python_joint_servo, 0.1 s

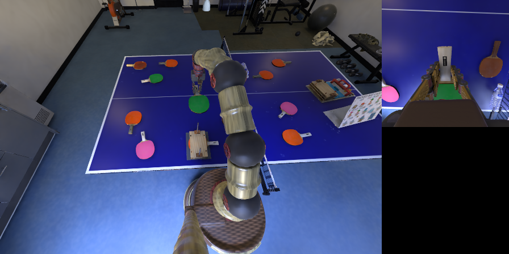R joints -8 38 20 60 0 60 3, 773 105 314, 3 0 -100, 8 -100 0, 29. Torso joints 324. Base. Head -3 60. Camera 48 190 1038, 49 -3 -87, -5 -100 0
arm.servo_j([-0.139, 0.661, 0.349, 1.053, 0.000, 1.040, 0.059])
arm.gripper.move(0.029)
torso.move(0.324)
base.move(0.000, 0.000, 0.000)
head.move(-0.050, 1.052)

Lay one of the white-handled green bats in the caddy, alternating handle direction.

arm.servo_j([-0.155, 0.588, 0.376, 1.127, 0.005, 1.021, -0.049])
arm.gripper.move(0.000)
